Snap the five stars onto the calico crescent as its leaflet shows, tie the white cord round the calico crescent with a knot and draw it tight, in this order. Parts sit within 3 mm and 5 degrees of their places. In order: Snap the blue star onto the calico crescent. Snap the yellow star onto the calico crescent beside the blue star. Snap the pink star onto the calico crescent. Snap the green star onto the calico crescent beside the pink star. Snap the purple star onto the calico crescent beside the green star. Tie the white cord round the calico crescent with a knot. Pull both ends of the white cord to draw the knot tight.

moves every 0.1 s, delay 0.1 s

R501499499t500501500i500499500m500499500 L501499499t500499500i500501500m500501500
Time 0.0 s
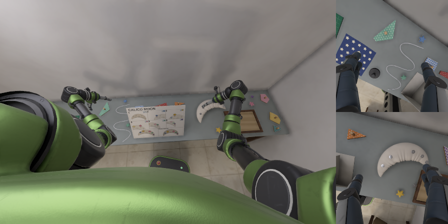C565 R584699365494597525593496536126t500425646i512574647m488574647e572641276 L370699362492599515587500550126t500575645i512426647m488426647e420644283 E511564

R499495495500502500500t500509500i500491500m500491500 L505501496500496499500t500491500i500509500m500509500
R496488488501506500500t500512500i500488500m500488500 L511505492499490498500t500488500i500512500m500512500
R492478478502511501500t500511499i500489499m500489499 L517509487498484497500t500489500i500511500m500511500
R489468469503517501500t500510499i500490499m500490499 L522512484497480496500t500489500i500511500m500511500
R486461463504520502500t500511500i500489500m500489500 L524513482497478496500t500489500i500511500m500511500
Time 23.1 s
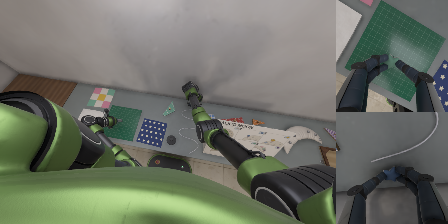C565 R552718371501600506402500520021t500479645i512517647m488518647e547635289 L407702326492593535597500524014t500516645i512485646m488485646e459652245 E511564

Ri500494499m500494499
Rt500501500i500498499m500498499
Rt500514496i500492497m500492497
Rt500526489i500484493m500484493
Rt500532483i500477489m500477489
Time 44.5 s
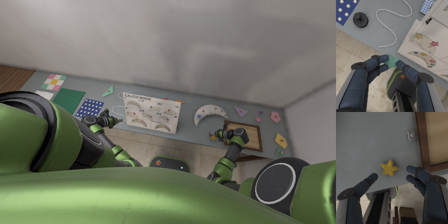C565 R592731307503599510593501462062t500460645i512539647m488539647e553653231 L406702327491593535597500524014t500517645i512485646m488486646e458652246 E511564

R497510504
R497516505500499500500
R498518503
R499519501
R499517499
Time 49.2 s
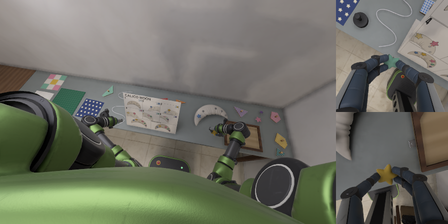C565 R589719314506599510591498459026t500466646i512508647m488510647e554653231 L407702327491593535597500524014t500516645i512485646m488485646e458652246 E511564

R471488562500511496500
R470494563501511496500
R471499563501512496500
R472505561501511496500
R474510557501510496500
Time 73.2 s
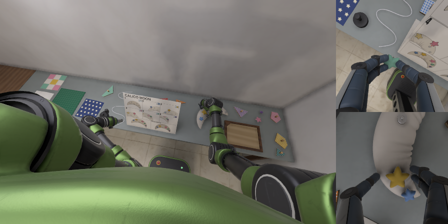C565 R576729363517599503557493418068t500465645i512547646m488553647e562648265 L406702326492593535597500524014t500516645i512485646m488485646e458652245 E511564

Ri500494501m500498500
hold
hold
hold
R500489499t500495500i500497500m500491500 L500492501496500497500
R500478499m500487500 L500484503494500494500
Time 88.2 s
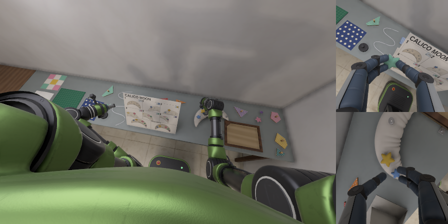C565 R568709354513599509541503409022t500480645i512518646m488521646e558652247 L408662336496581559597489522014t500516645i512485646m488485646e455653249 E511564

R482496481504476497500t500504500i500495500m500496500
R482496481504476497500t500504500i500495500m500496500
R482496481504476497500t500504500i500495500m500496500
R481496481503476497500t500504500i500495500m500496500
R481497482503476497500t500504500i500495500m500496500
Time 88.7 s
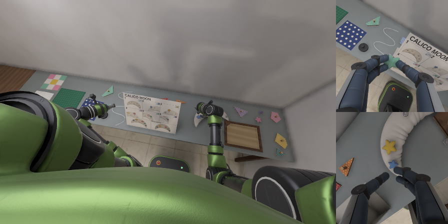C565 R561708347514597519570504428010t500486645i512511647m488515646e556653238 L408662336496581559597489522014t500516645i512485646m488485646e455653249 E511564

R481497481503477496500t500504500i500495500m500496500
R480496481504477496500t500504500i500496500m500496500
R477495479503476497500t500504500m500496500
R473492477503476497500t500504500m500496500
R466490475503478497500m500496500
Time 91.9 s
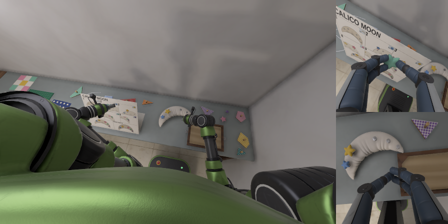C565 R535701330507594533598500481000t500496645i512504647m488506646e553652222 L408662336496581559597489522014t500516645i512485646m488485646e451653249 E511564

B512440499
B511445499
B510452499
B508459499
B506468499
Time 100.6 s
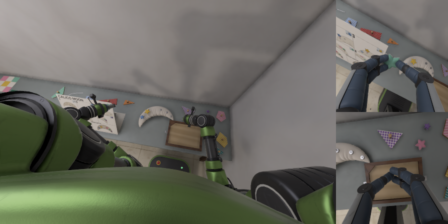C565 R536701330507594533598500481000t500496645i512504647m488506646e557652222 L408662336496581559597489522014t500516645i512485647m488485646e455653249 E511564

B504521502
B506535502
B508546503
B509555504
B510558504
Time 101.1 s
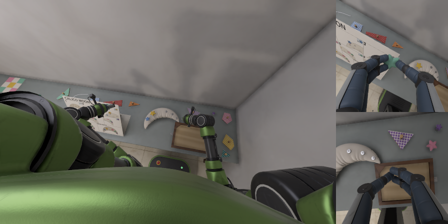C564 R534701330506594534598500481000t500496645i512504647m488506646e558652221 L407661337496581559597489522014t500516645i512485647m488485646e455653249 E511564

B509556504
B508550504
B507541503
B505529502
B503515501
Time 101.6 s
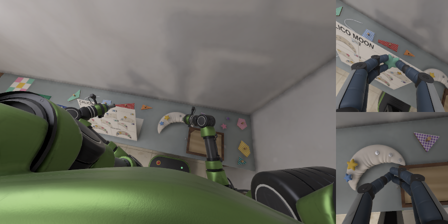C565 R537701329507594533598499481000t500496645i512504647m488506646e560652220 L410662336496581559597488522014t500516645i512485647m488485646e458653248 E511564

hold
hold
hold
hold
hold
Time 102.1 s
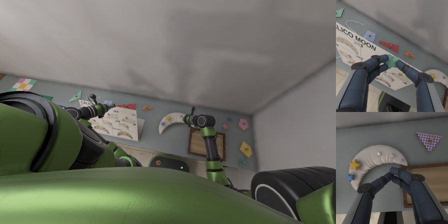C565 R535701330507594533598500481000t500496645i512504647m488506646e556652222 L408661336496581559597489522014t500516645i512485647m488485646e454653250 E511564

hold
hold
hold
hold
hold
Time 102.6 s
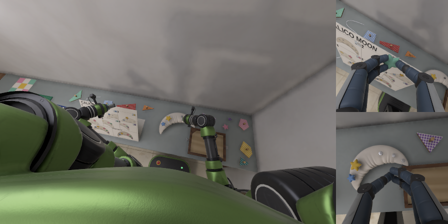C565 R536701330507594533598500481000t500496645i512504647m488506646e557652222 L409662336496581559597489522014t500516645i512485647m488485646e455653249 E511564

hold
hold
hold
R490502503498500500500t500499500i500501500m500502500
R480506507495499501500t500486501i500513501m500513501
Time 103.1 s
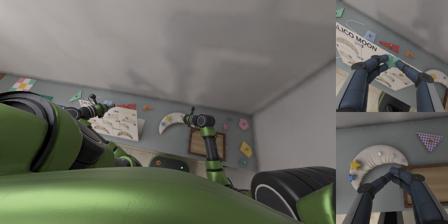C565 R536701330507594533598500481000t500496645i512504647m488506646e557652222 L408662336496581559597489522014t500516645i512485647m488485646e455653249 E511564

R464511513491499502500t500474502i500522501m500527501
R452516517488498503500t500471500i500526500m500526500
R442518521486498503500t500476499i500525499m500522499
R439521523486498503500
R442525524489499502500
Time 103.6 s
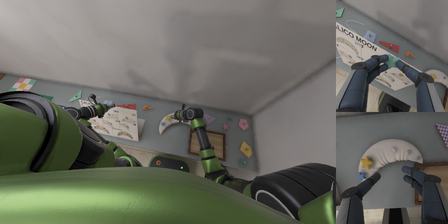C565 R519707336504598520598500483053t500464646i512533647m488535647e556653235 L408662336496581559597489522014t500516645i512485647m488485646e455653249 E511564

R450530524492499502500t500498500
R463529520m500501500
R475524515
R487515508
R494507503500500501500
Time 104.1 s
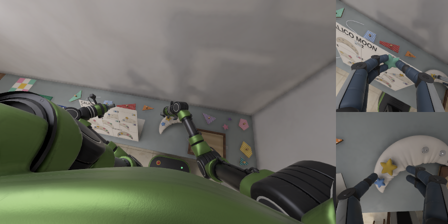C565 R502718344502599510599499484062t500460645i512539646m488539646e549651254 L409662336496581559597489522014t500516645i512485647m488485646e455653249 E511564

hold
R500500499
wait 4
R502500499
hold
hold
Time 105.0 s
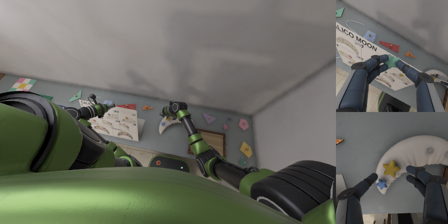C565 R501719345502599510599500484062t500460645i512539646m488539646e548650256 L408662336496581559597489522014t500516645i512485647m488485646e455653249 E511564

hold
R500505499
R500511500
R500516500
R500517500
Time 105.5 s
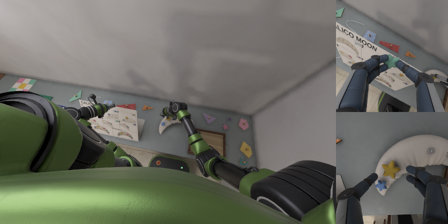C565 R501722345502599510599500484062t500460645i512539646m488539646e547650257 L408662336496581559597489522014t500516645i512485647m488485646e455653249 E511564

R500517500
R500515500
R500510500
hold
hold
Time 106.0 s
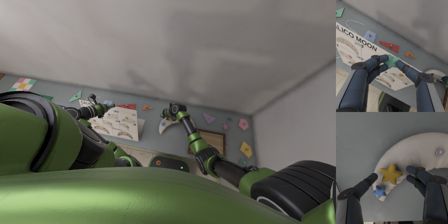C565 R501728345502599510599500484062t500460645i512539646m488539646e547649259 L408662336496581559597489522014t500516645i512485647m488485646e455653249 E511564

hold
Rt500504500i500496500m500496500
Rt500505500i500495500m500495500
Rt500505500i500495500m500495500
Rt500505500i500495500m500495500
Rt500505500i500495500m500495500
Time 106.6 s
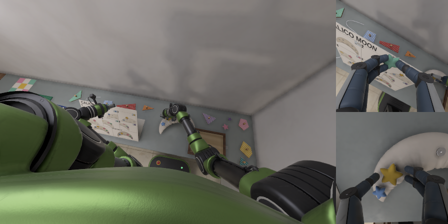C565 R501728345502599510599500484053t500465645i512534646m488534646e547649259 L408662336496581559597489522014t500516645i512485647m488485646e455653249 E511564

Rt500505500i500495500m500495500
Rt500505500i500495500m500495500
Rt500505500i500495500m500495500
Rt500505500i500495500m500495500
Rt500505500i500495500m500495500
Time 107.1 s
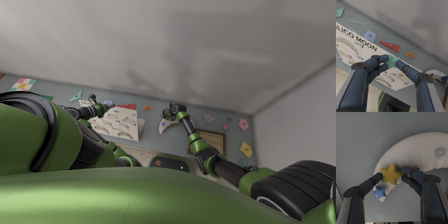C565 R501728345502599510599500484038t500472645i512527647m488527646e547649259 L408662336496581559597489522014t500516645i512485647m488485646e455653249 E511564

Rt500505500i500495500m500495500
Rt500499500i500499500m500495500
Rt500498500i500501500m500495500
Rt500498500m500495500
Rm500495500
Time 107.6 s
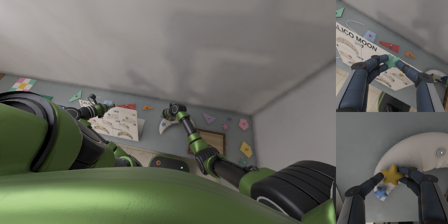C565 R501728345502599510599500484032t500473646i512524647m488520647e547649259 L408662336496581559597489522014t500516645i512485647m488485646e455653249 E511564

Rm500495500
Rm500495500
Rm500495500
Rm500494500
Rm500494500
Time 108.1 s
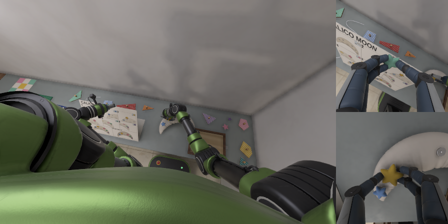C565 R501728345502599510599500484030t500473646i512525647m488515647e547649259 L408662336496581559597489522014t500516645i512485647m488485646e455653249 E511564

Rt500506498i500496499m500495498
Rt500517494i500488496m500488494
Rt500526489i500481493m500481490
Rm500479490
Rt500510497i500492498m500490496
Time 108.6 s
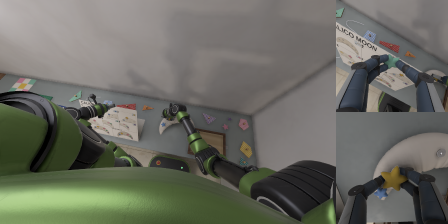C565 R501728345502599510599500484000t500491639i512511642m488502642e547649259 L408662336496581559597489522014t500516645i512485647m488485646e455653249 E511564

Rt500498503i500500502m500499501
Rt500498503m500498501
Rt500501501i500500501m500496500
Ri500498500
Rt500493505i500504504m500504504
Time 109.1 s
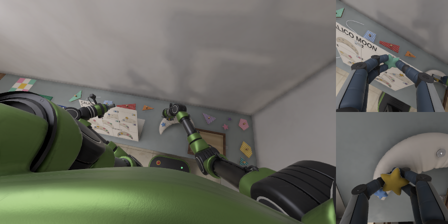C565 R501728345502599510599500484000t500492640i512509643m488500643e547649259 L408662336496581559597489522014t500516645i512485647m488485646e455653249 E511564

Rt500495505i500503504
R501500501t500497504i500501503
R502500505t500502501i500497501
R502502507500501500500t500504500i500495500
R502504506500503500500t500505500i500495500
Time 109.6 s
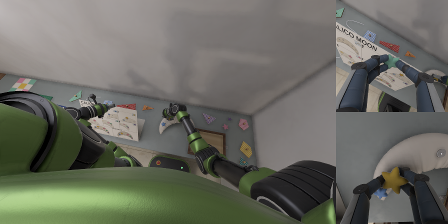C565 R501728346502599510599500484001t500489645i512510647m488503646e547649259 L408662336496581559597489522014t500516645i512485647m488485646e455653249 E511564

R501504503500507500500t500501499i500498499m500501500
R501504501500512500500t500511494i500491496m500493497
R501503500501516500500t500522487i500484491m500486493
R501503500501519500500t500528482i500480488m500481489
R501501499501520500500t500524484i500485491m500482490
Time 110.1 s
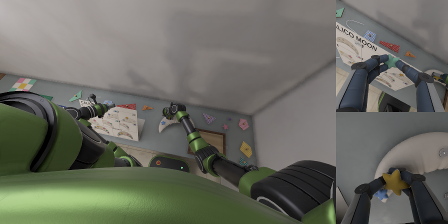C565 R501729348503599510596500471000t500495643i512501643m488498643e546649260 L409662336496581559597489522014t500516645i512485647m488485646e455653249 E511564

R501500498500520500500i500486492
R500499498500520500500t500520487
R500499499500520500500
R500499499501519500500
R500499500501518500500
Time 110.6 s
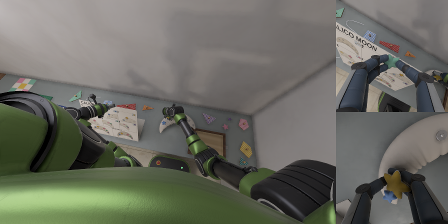C565 R501729348506599508584500445000t500497641i512500643m488497643e546650257 L408662336496581559597489522014t500516645i512485647m488485646e455653249 E511564

R500499500501514500500
R500499499500509500500 Lt500487495i500513495
hold
hold
hold
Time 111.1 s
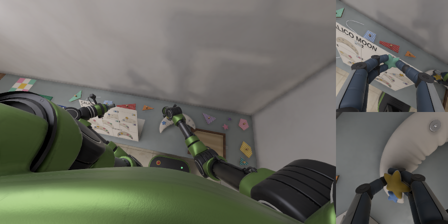C565 R501729348507599508574500433000t500497641i512500643m488497643e546650256 L408662336496581559597489522014t500516645i512485647m488485646e455653249 E511564

hold
R501491499t500516491i500490495m500488494
R501483498t500512494i500493497m500491496
R504479490502500501500t500510496i500495498m500493497
R507482480504500502500t500509496i500495498m500494497
R511489467506500503500t500508496i500496498m500495497
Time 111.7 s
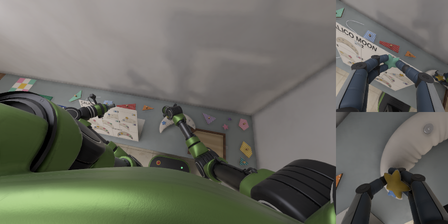C565 R501725346507599509574501433000t500496643i512501643m488498644e547650254 L409662336496581559597489522014t500516645i512485647m488485646e455653249 E511564

R514495459508500504500t500508497i500496499m500496498
R516500454508500504500t500507497i500497499
R516502453509500505500t500506497m500496498
R516502453509500505500
R516504454509500505500t500506497m500496498
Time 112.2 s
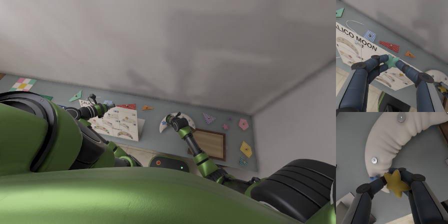C565 R507723330501598519574512433000t500496643i512502644m488499644e556653235 L408662336496581559597489522014t500516645i512485647m488485646e455653250 E511564

R514509459508500504500t500505498i500497499m500497499
R512516466506500503500t500504498i500498499m500498499
R508522477504500502500t500503499i500499500m500499499
R505527487t500500501i500501501m500501500
R502529494
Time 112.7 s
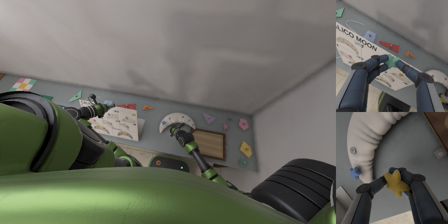C565 R511728317496596528573522435000t500495643i512502645m488500645e565651218 L408662336496581559597489522014t500516645i512485647m488485646e455653250 E511564

R501529498
R500526499t500501499
R500521499
R500517499i500499500
R500513499
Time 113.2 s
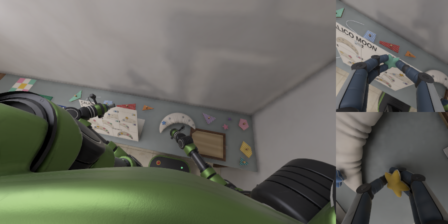C565 R512739316496596529573522435000t500495644i512503645m488500645e564652220 L408662336496581559597489522014t500516645i512485647m488485646e455653249 E511564

R500508499
R501505499
R501504499500500500500t500503499i500499499m500500501
Rt500504498i500498499m500499501
Rt500505498i500497499
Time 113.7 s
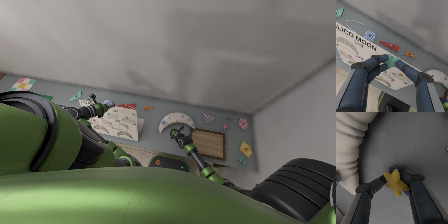C565 R512741316496596529573523435000t500495644i512502645m488499643e563652222 L408662336496581559597489522014t500516645i512485647m488485646e455653250 E511564

Rt500506497i500497498m500498500
R500503499t500503498i500500499m500502501
R500502499t500487502i500516502m500518504
R500501499t500472503i500531503m500535504
R500500499t500468503i500535502m500540504
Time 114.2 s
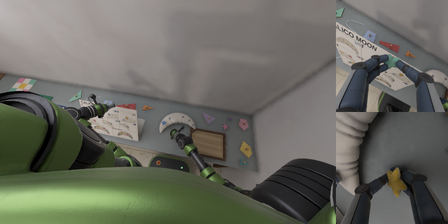C565 R511741316496596529573523435000t500490644i512508645m488501643e563652221 L408662336496581559597489522014t500516645i512485647m488485646e455653250 E511564

R501500497t500475500i500533501m500540503
R502502496i500529499m500537501
R503503495i500524499m500535501
Ri500519499m500532501
Ri500513500m500530501
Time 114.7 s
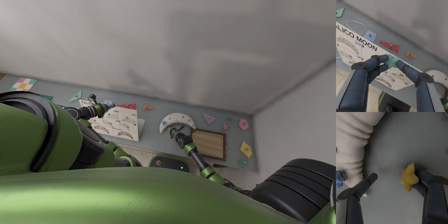C565 R511739317496596529573523435062t500459645i512543645m488534643e563652221 L409662336496581559597489522014t500516645i512485647m488485646e455653250 E511564

Rm500528501
Ri500504501m500527501
Ri500501501m500527501
Ri500499501
Ri500497501m500527501
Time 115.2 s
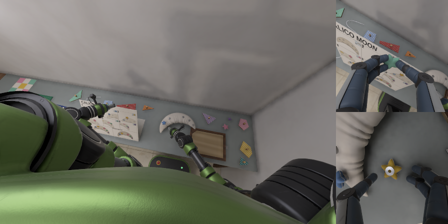C565 R511738317496596529572522435068t500459645i512550646m488539644e564652221 L409662336496581559597489522014t500516645i512485647m488485646e455653250 E511564

Ri500495501
R503508496497497500500i500493501m500527501
R503507497492494500500i500493500m500528501
R504505499487492499500
R504504500485490499500i500497500
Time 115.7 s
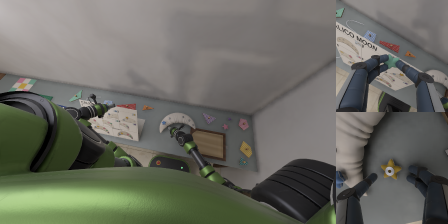C565 R512738318496597523574519436066t500459645i512543647m488541646e563652222 L409662337496581559597489522014t500516645i512485647m488485646e455653250 E511564

R504504501484490499500i500498500m500524499
R503504502484489500500m500516499
R503504504485490500500m500506499
R503503506486491500500m500496500
R502502505489494500500m500482501
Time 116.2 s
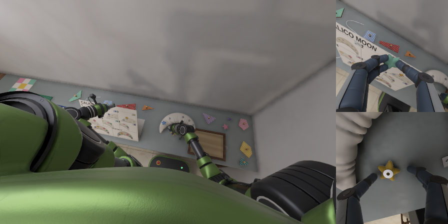C565 R512740318495600500583504444076t500459645i512540646m488563646e557653231 L408662336496581559597489522014t500516645i512485647m488485646e455653249 E511564

Rm500480500
Rm500484500
R501501500500499500500m500491499
Rm500496500
hold
